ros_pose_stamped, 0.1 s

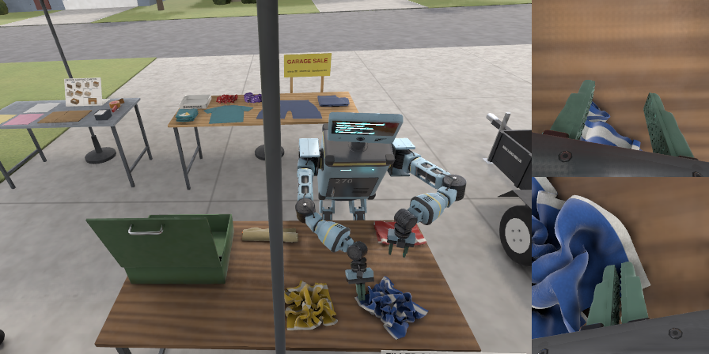R 706 -47 17, 50 9 -86, 10 -99 -4, 5. L 534 138 110, 0 1 -100, 27 96 1, 50. Base. Camera 1601 -368 1265, -83 -6 -56, -5 100 -5
right_pose: {position: {x: 0.7059, y: -0.0470, z: 0.0170}, orientation: {x: -0.964, y: -0.042, z: -0.260, w: 0.034}}
right_gripper: {position: 0.0045}
left_pose: {position: {x: 0.5341, y: 0.1385, z: 0.1101}, orientation: {x: -0.136, y: -0.991, z: -0.005, w: 0.000}}
left_gripper: {position: 0.0501}
base: {forward: 0.0000, left: 0.0000, turn_left: 0.000}

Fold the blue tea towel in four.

right_pose: {position: {x: 0.7059, y: -0.0470, z: 0.0171}, orientation: {x: -0.964, y: -0.041, z: -0.259, w: 0.034}}
right_gripper: {position: 0.0015}
left_pose: {position: {x: 0.5342, y: 0.1385, z: 0.1097}, orientation: {x: -0.136, y: -0.991, z: -0.005, w: 0.000}}
base: {forward: -0.0002, left: 0.0001, turn_left: 0.000}
